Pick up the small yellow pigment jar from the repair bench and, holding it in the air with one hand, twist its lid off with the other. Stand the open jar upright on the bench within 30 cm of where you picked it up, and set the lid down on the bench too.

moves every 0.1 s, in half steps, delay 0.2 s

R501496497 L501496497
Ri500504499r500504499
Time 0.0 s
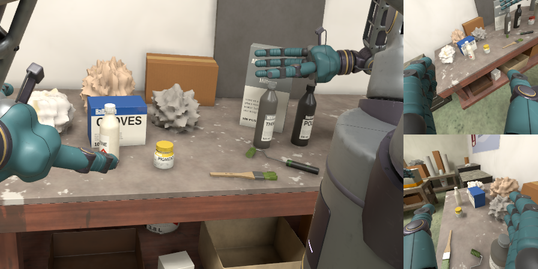C524 R566591598402517497499512599202t500381732i537616735m500616735r463616735e639470567 L439590433508534594593531481202t500620732i537383734m500383734r463383734e494474315

Ri500517493r500517493
Ri500528487r500528487 L503498496
Ri500537478r500537478
Ri500527482r500527482
Ri500519485r500519485
Ri500510492r500510492
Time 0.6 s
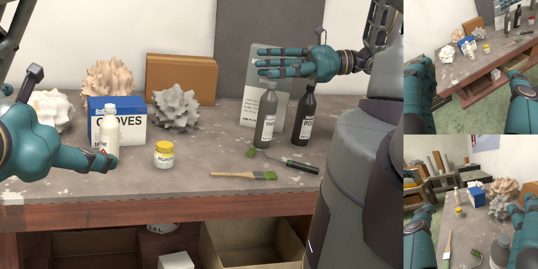C524 R566591599402517497499512599202t500381732i537654715m500616735r463654715e639470567 L439590433507534594593531481202t500620732i537383734m500383734r463383734e494474315

hold
Rt500501500 Lt500499500i500501500m500501500r500501500
R502494495t500506500m500494500 L504496503499502503500t500494500i500506500m500506500r500506500
R497492490t500512500m500489500 L507496508499504507500t500488500i500512500m500512500r500512500
R488490484502502499500t500511500m500489500 L513494518496510514500t500489500i500512500m500512500r500512500
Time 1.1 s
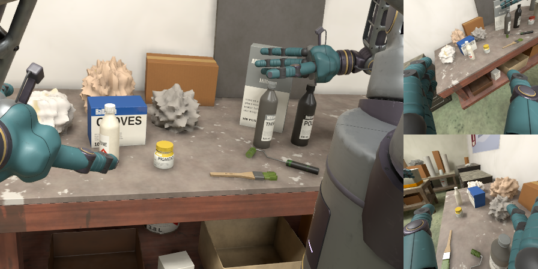C524 R566591598402517497499512599202t500382732i537664707m500615735r463664707e639470566 L439590433508535593593531481202t500618732i537385735m500385735r463385735e494474315

R479488475503504498500t500509499m500489499 L518496529492518523500t500491500i500511500m500511500r500511500
R471488466503504498500t500507499m500489499 L524494542490526531500t500493500i500511500m500511500r500511500
R465490458503506498500t500506500m500489500 L529494552487532537500t500494500i500511500m500511500r500511500
R456496451504506495500t500507500m500488500 L534492561487538542500t500494500i500511500m500511500r500511500
R453502449504506495500t500507500m500487500 L537490571487542546500t500493500i500511500m500511500r500511500
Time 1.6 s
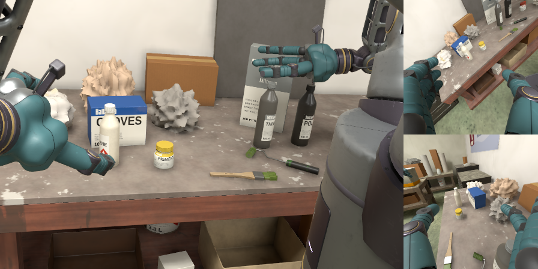C524 R560589592402518502503509600170t500397732i537664707m500595734r463664707e637465564 L444590442516543589579549463170t500603733i537405735m500405735r463405735e493471321

R451512445504504495500t500508500m500488500 L539492574487546546500t500492500i500511500m500511500r500511500
R451522445504506495500t500508500m500488500 L542492575489548545500t500491499i500511500m500511500r500511500
R453528449504506495500t500508499m500487500 L543492577491548544500t500491499i500512500m500512500r500512500
R453534449504506495500t500509499m500488500 L542494575493546545500t500490499i500512500m500512500r500512500
R455538452504504495500t500509500m500488500 L545492576495548544500t500490500i500512500m500512500r500512500
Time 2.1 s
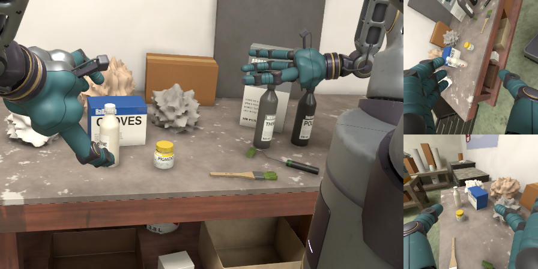C524 R547594579403522510511504599140t500408732i537664707m500576734r463664707e634463564 L454589461529560575531568434141t500591732i537422735m500422735r463422735e490463339

R456542454504506495500t500510500m500490500 L545492576496548541500t500489500i500512500m500512500r500512500e499476583
R459546456503506494500t500510500m500495500 L545492576498546540500t500489500i500505500m500505500r500505500e502476586
R460548458503506494500t500511500m500496500 L545494576499546539500t500488500i500505500m500505500r500505500
R461550463505506493500t500511500 L545494576499546539500t500489500
R462554462505506493500t500510500 L545492576498546540500t500489500
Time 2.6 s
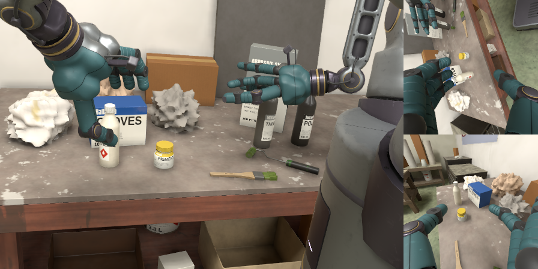C524 R535607569405525517517499598113t500422732i537664707m500564734r463664707e630475571 L465589481533573559474568431113t500576732i537436735m500436735r463436735e491457359

R462556464503506494500t500510500 L545492576498546542500t500498500i500502500m500502500r500502500
R464556465503506494500t500502500i500499501m500494500r500499501 L547492575498546542500t500491499i500506499m500506499r500506499
R463556468503506494500t500509499i500495504m500483498r500495504 L547492575498546542500t500496500i500501500m500501500r500501500
R464558470505508493500t500503500i500500499m500501500r500500499e471578521 L547492575497546543500t500492500i500503500m500503500r500503500
R465558471505508493500i500502498r500502498 L547492575497546543500t500499500i500497500m500497500r500497500
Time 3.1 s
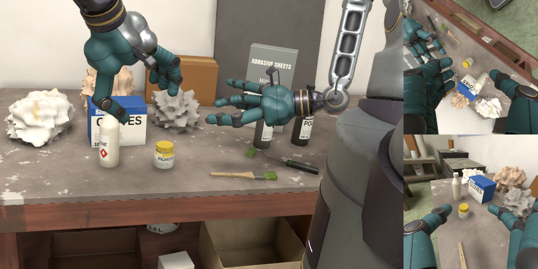C524 R525622560407528524523494597095t500433732i537662708m500556734r463662708e623494578 L477589501526585545426548453096t500565732i537441734m500441734r463441734e496451380

R466558473503508494500 L547492572494548542500i500498500m500498500r500498500
R468556476503506494500 L544492569491546542500t500502500
R469554481503506494500 L543494568490544540500
R471550484503506494500 L543494563490542535500e567482602
R472546486503506494500 L539494556489540534500e567486595
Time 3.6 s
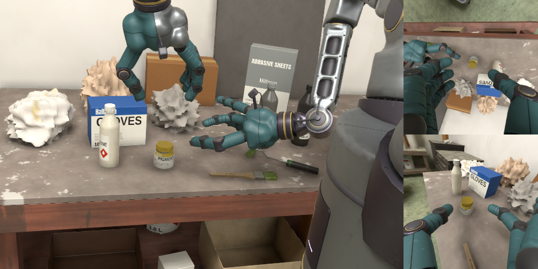C524 R516638555410531531529488595098t500435732i537665706m500562734r463665706e614516581 L488589520510594532402514490097t500564732i537439734m500439734r463439734e509444404

R475540489502504495500 L535494549488536532500
R478534494502504495500e478538498 L531496542488532527500
R482528496502504495500 L525496536489528522500
R485522497 L520496528491522517500
R488512500501502497500 L515496519495516512500
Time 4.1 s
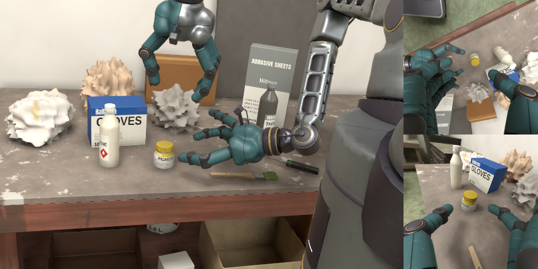C524 R510650553413533536533485593098t500435732i537665706m500562734r463665706e608529581 L495588533495598521403490523097t500564732i537439734m500439734r463439734e523442423

R493508499 L510496510498510508500
R497502499 L506496503
hold
L502496499500500500500
hold
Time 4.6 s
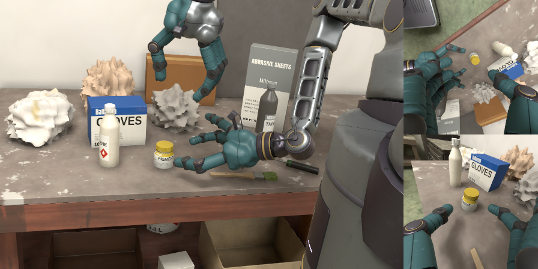C524 R508652554413534537533484593098t500435732i537665706m500562734r463665706e606532581 L497588536490598518406485531097t500564732i537439734m500439734r463439734e527443428

hold
hold
hold
L502496495
R503494496 L503494494
L503494494
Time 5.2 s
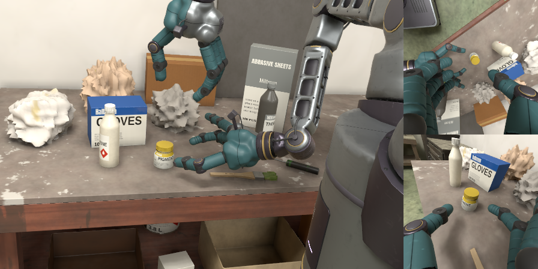C524 R508652554413534537533484593098t500435732i537665706m500562734r463665706e606531581 L497588536490598518406485531097t500564732i537439734m500439734r463439734e527443428

R503494496
hold
hold
R486504503
R470516508
R453528515
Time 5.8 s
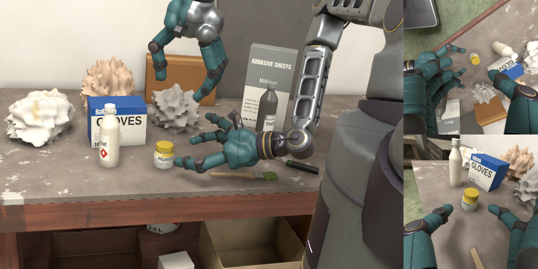C524 R508652553414534537533484593098t500435732i537665706m500562734r463665706e605531581 L498588536490598518406485531097t500564732i537439734m500439734r463439734e527443428

R446532521t500503500m500497500e471528493
R443532521i500498501m500496500r500498501
R449528520501500497500t500509500i500493506m500487499r500493506
R462522514t500504500i500501500m500496500r500501500
R474510510t500506499i500501500m500493499r500501500
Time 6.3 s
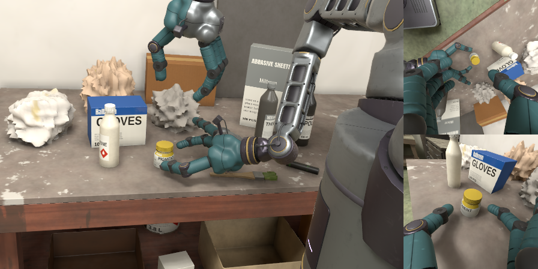C524 R494660559413533537533484593093t500437732i537663708m500559734r463663708e597538579 L498588536490598518406485531097t500564732i537439734m500439734r463439734e527442428

R488502502t500501500i500503497m500503501r500503497
Ri500501499r500501499
hold
Rt500502500m500497500
Rt500505500m500495500
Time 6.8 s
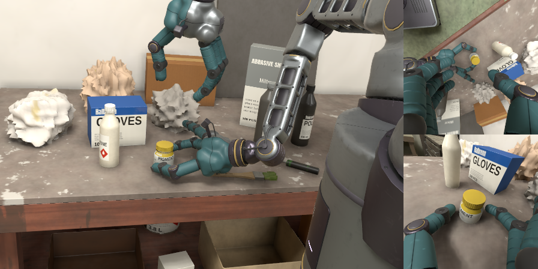C524 R490664561414534537533483593085t500442732i537663707m500555735r463663707e594539579 L498588536490598518406485531097t500564732i537439734m500439734r463439734e527442428

Rm500495500
Rt500505500m500495500
Rt500505500m500495500
Rt500505500m500494500
Rt500505500m500494500
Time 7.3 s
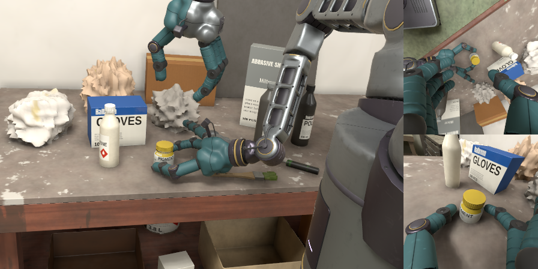C524 R490663561414534537533483593074t500447732i537664707m500549735r463664707e594538579 L497588536490598518406485531097t500564732i537439734m500439734r463439734e527442428

Rt500505500m500494500
Rt500505500m500500499
Rt500505500m500501500
Rt500503499i500499501m500493498r500499501
Rt500512497i500492506m500478495r500492506
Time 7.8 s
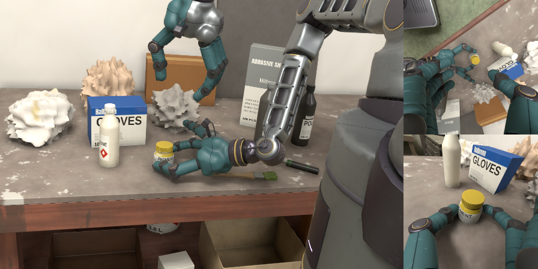C524 R490663561414534537533483593063t500454732i537664707m500545735r463664707e594538579 L497588536490598518406485531097t500564732i537439734m500439734r463439734e527442428

Rt500520494i500490508m500465489r500490508
Rt500523493i500490508m500463488r500490508
Rt500524493i500490508r500490508
Ri500490507m500464488r500490507
Ri500489507r500489507
